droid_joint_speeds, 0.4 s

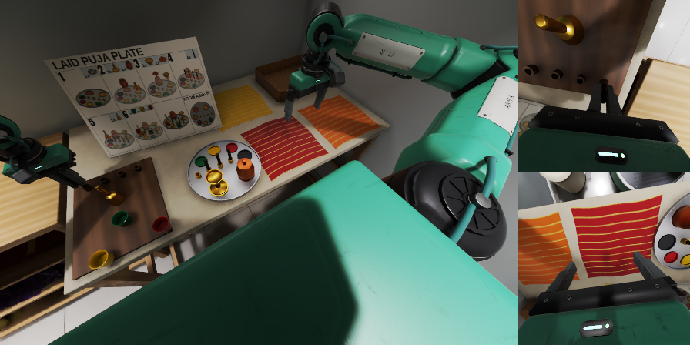R joints 102 81 -91 125 -82 98 -135, 430 -399 907, 0 0 -100, 0 100 0, 110. L joints 89 50 -91 98 -91 88 -133, 610 286 814, 0 0 -100, 1 100 0, 10. Torso joints 482. Base. Head -32 57. Camera 114 -37 1259, 46 -29 -84, -53 -85 0

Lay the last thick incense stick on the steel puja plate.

[0.00, 0.00, 0.00, 0.00, 0.00, 0.00, 0.00, 0.00, 0.03, 0.00, 0.02, 0.00, 0.03, 0.05, 0.00, 0.94, 0.000, 0.000, 0.000, 0.000, 0.00, 0.00]
